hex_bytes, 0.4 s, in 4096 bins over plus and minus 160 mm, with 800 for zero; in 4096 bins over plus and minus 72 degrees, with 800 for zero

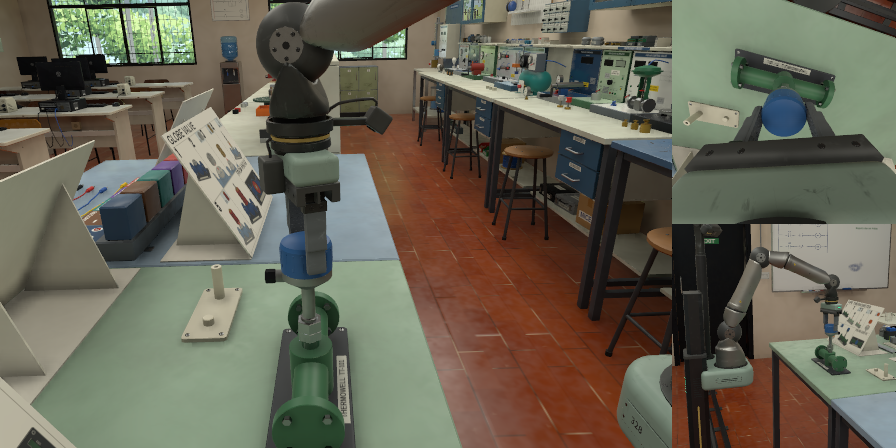R -39 227 513, 1 100 0, 35 0 -94, 60. Camera 428, -1 36 93, 100 2 0

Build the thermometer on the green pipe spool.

7FB8057FE7FF7FD81954D
